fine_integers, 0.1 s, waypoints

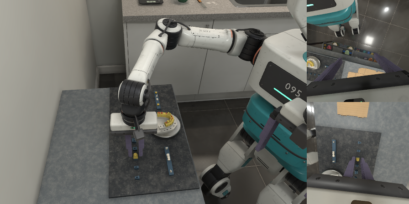R 554 -177 922, 0 0 -100, 90 -44 0, 22. L 322 137 1094, 0 0 -100, 0 100 0, 128. Camera 746 226 1584, -38 -61 -70, -86 51 3
55374,-17715,92237,-26646,-16616,66,2234,32222,13673,109354,4,31409,13,12800

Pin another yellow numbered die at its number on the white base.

55485,-17717,91682,-26345,-17123,24,2234,32204,13657,109372,8,31420,0,12800
